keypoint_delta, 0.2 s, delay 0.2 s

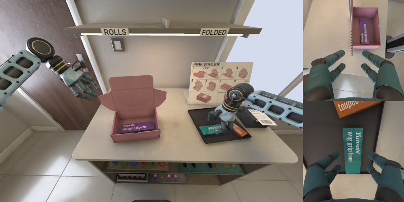R 355 465 326, 0 100 0, 14 0 -99, 64, tips 19 -40 131, 19 40 131, -19 40 131, -19 -40 131. L -286 295 397, 50 87 4, 12 -2 -99, 39, tips 18 28 131, 19 -28 131, -19 -28 131, -19 28 131. Base. Head 0 41. Camera 523, 0 66 75, 100 0 0

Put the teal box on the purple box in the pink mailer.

R503504500501500504502500495t500499501i500501499m500501499r500500500 L499500500500500504501500495t500499500i500501499m500501500r500500500 B500500500 E501500
